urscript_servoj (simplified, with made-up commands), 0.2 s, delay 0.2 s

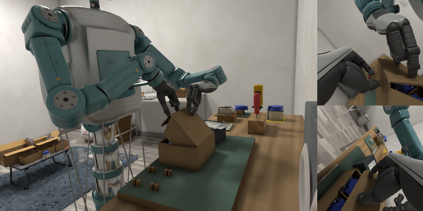R joints 35 20 -59 122 35 -76 -20, 348 27 963, 32 -2 -95, 4 100 -1, 34, tips 14 13 125, 15 80 125, 6 44 74. L joints 38 23 -39 83 103 -70 -68, 424 18 978, -12 -53 -84, 4 84 -54, 7, tips 15 -31 124, 16 -63 125, 6 -43 74. Torso joints 392. Base. Camera 701 -682 1139, -50 85 -18, 87 49 -8
right: servoj([0.6175, 0.3492, -1.0384, 2.1340, 0.6049, -1.3273, -0.3479])
right: rq_move(166)
right: set_thumb([0.014, 0.013, 0.125])
right: set_index([0.015, 0.080, 0.125])
right: set_middle([0.006, 0.044, 0.074])
left: servoj([0.6613, 0.4051, -0.6860, 1.4545, 1.7967, -1.2141, -1.1878])
left: rq_move(237)
left: set_thumb([0.015, -0.031, 0.124])
left: set_index([0.016, -0.063, 0.125])
left: set_middle([0.006, -0.043, 0.074])
set_torso([0.392])
set_base([0.000, 0.000, 0.0000])

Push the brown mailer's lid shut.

right: servoj([0.5434, 0.3790, -1.0952, 2.1064, 0.4512, -1.2005, -0.3837])
right: rq_move(162)
right: set_thumb([0.013, 0.011, 0.124])
left: servoj([0.6123, 0.4220, -0.6865, 1.4939, 1.7860, -1.1935, -1.2016])
left: rq_move(238)
left: set_index([0.016, -0.062, 0.125])
